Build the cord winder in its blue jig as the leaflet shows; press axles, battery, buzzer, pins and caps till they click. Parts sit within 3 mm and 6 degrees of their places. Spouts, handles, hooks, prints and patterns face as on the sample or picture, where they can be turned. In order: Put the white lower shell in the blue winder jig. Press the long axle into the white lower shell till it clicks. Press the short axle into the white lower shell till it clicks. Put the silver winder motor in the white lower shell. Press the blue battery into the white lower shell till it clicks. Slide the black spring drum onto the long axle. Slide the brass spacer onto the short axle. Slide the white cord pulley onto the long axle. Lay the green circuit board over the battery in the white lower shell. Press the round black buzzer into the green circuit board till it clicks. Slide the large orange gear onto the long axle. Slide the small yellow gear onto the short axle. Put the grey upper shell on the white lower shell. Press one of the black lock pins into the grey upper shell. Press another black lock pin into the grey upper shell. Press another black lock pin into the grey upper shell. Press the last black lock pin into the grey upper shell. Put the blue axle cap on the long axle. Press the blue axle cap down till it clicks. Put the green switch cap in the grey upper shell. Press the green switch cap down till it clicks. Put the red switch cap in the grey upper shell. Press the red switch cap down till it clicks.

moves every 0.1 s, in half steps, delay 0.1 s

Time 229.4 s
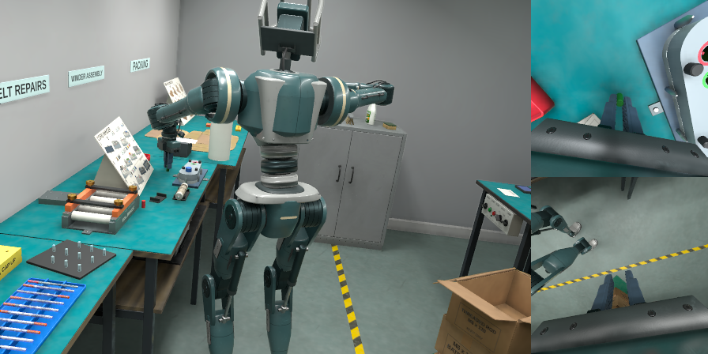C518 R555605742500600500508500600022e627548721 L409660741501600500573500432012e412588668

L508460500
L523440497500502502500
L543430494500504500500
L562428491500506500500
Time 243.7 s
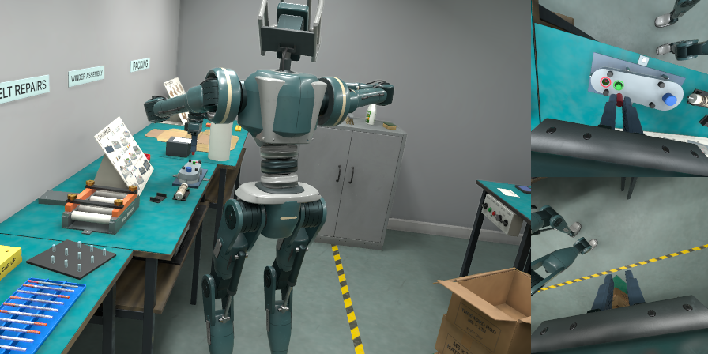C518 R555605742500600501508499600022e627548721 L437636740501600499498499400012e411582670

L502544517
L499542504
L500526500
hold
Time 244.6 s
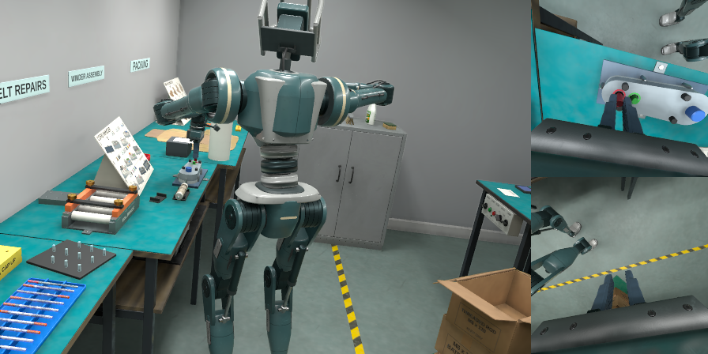C518 R555605742500600500508500600022e627548721 L439646746501600500496500400012e416585674

L500512502
L500512500
L500510498
L500510500
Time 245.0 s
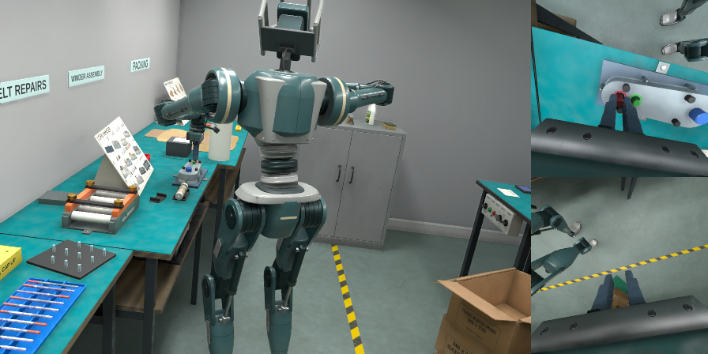C518 R555605742500600500508500600022e627548721 L438648746500600500496500400012e417585674

L500512500
L500512500
L500512498
L500510498
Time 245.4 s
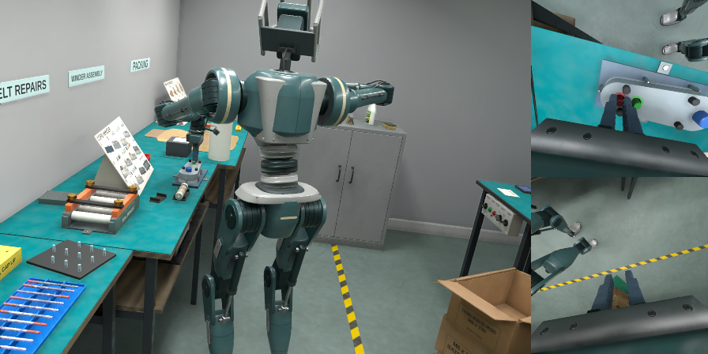C518 R555605742500600500508500600022e627548721 L438650746500600500496500400012e417586674

L500514498
L500518498500500500500
hold
hold
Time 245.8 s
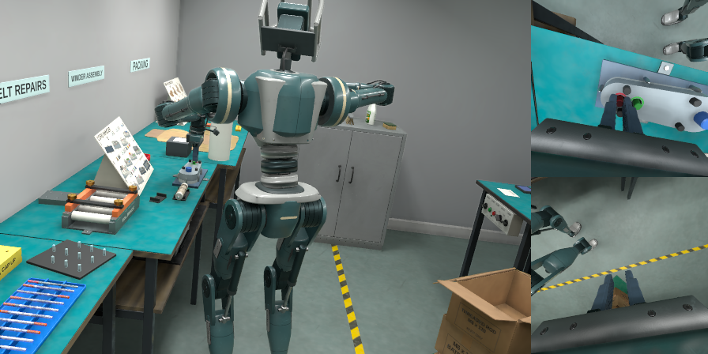C518 R555605742500600501508499600022e627548721 L438650746500600501496501400012e417586674

L500510498
L500502500500500500510
L500500500500500500508
hold
hold
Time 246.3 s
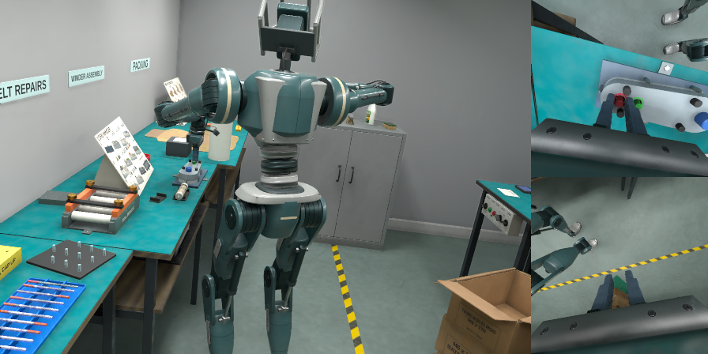C518 R555605742500600500508500600022e627548721 L438651746500600501496501400021e417587674

L500498500
L500492500
L500486500
L500480500
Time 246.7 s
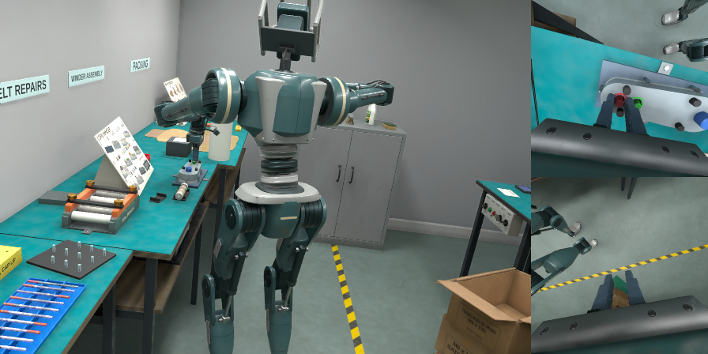C518 R555605742500600500508500600022e627548721 L438650746500600501496501400020e417586674

L500482500
L500488500
hold
hold
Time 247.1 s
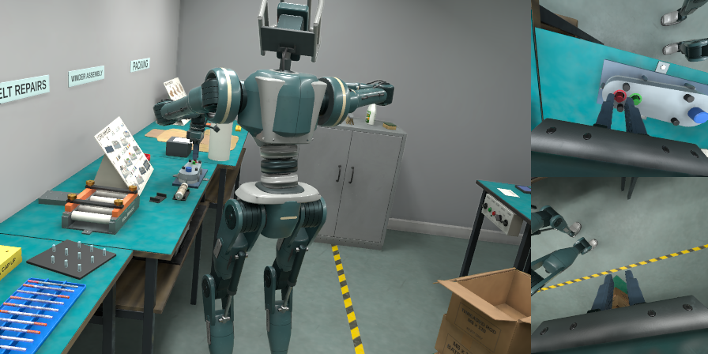C518 R555605742500600501508500600022e627548721 L438646746500600501496501400020e416585674

L500500500500500500480
hold
hold
hold
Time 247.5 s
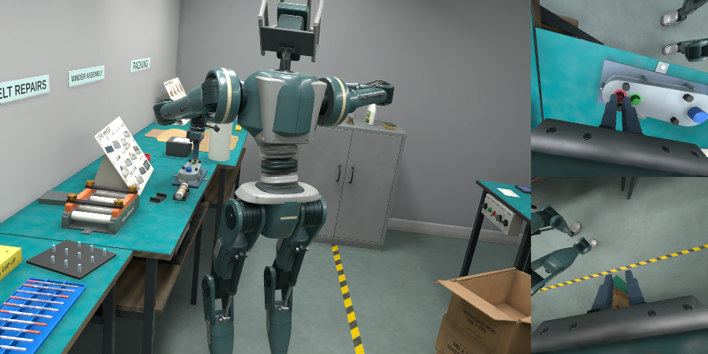C518 R555605742500600500508500600022e627548721 L438646746500600501496501400006e416585674

hold
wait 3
L500504500
L500508500
L500510500
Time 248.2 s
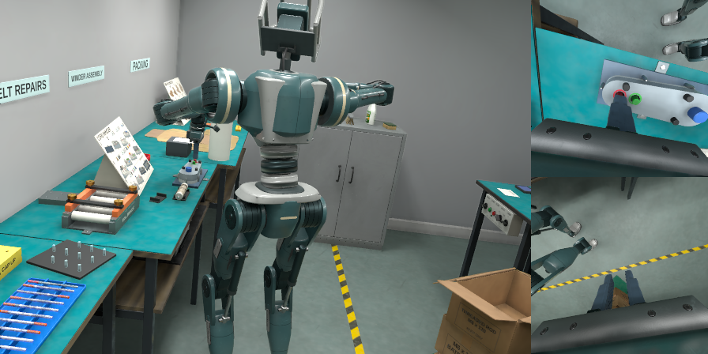C518 R555605742500600500508500600022e627548721 L438646746500600501496501400000e416585674

L500510500
L500510500
L500514500
L500520498
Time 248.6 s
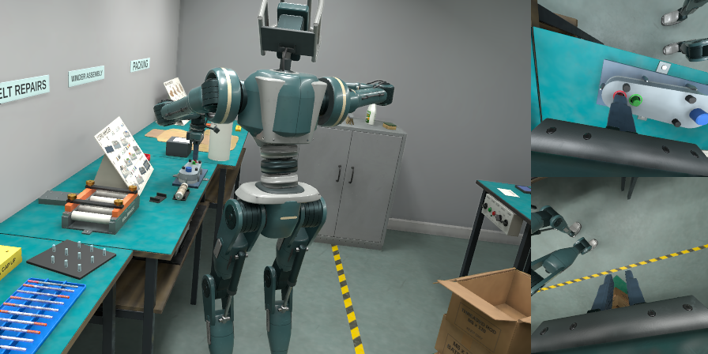C518 R555605742500600501508499600022e627548721 L438648746500600501496501400000e416585674

L499524498
L499528498
L499532498
L499536496
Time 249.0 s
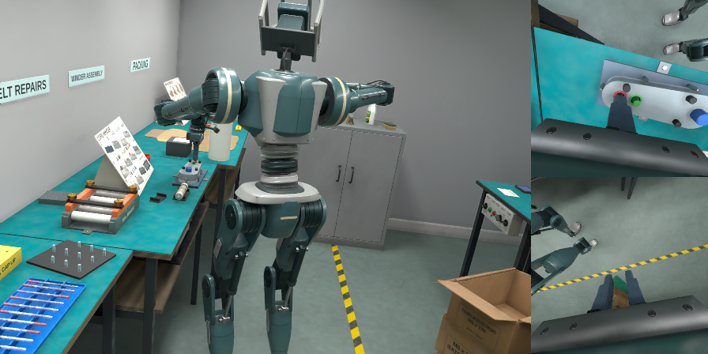C518 R556605742500600501508499600022e627548721 L438648746500600502496502400000e417585674

L499542496
L499546496
L499550494
L499552494
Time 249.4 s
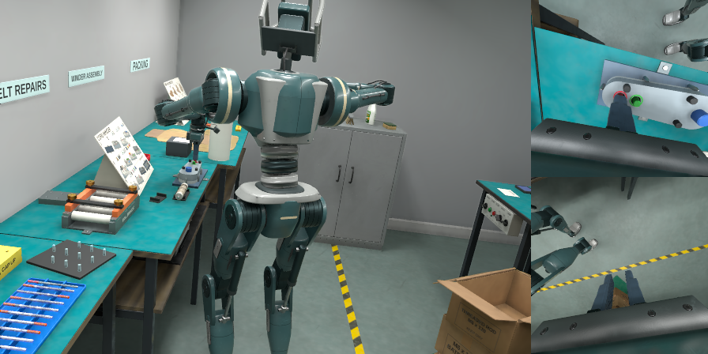C518 R556605741500600501508499600022e627548721 L438648746500600502496502400000e417586674

hold
hold
L499526496498500500500
L500504498500500500500
L500500498
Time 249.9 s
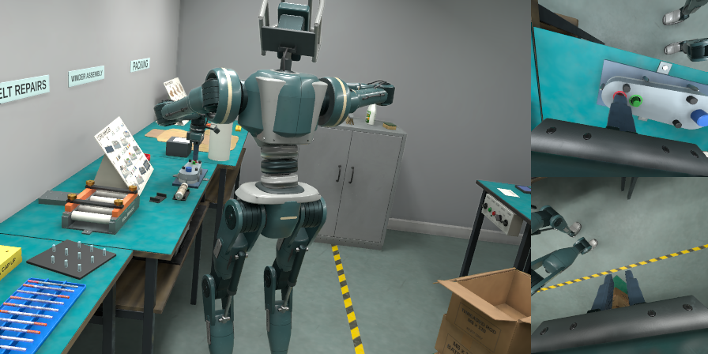C518 R556605742500600501508499600022e627548721 L438648746500600502496502400000e417586674

L500498500
L500484498498500500500
L501468496497500497540
L501458486497500497540
